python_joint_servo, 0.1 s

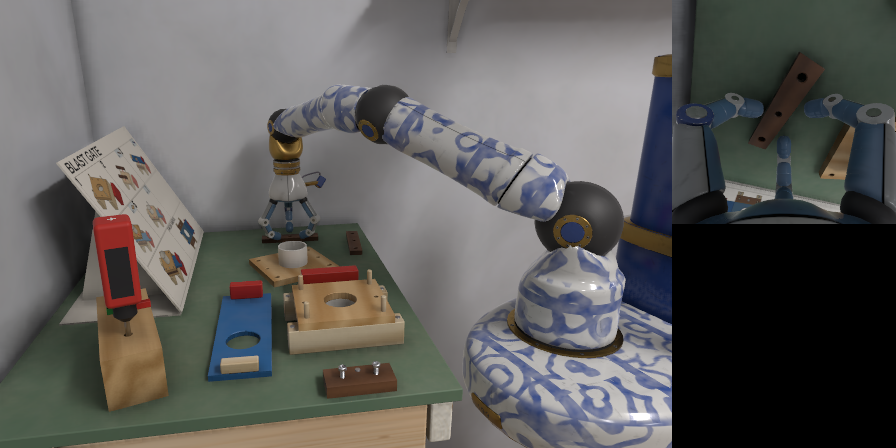R joints 55 62 -33 49 30 76 -153, 297 -578 853, 0 1 -100, 29 96 1, 50, tips 0 -33 134, 28 16 134, -28 16 134. Torso joints 462. Base. Camera 639 493 1248, -37 -87 -31, -92 40 -1
arm.servo_j([0.955, 1.082, -0.584, 0.854, 0.528, 1.328, -2.671])
arm.gripper.move(0.050)
arm.move_thumb(0.000, -0.033, 0.134)
arm.move_index(0.028, 0.016, 0.134)
arm.move_middle(-0.028, 0.016, 0.134)
torso.move(0.462)
base.move(0.000, 0.000, 0.000)

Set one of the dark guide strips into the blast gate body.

arm.servo_j([0.954, 1.091, -0.578, 0.868, 0.529, 1.303, -2.674])
arm.move_thumb(0.000, -0.033, 0.135)
arm.move_index(0.029, 0.016, 0.134)
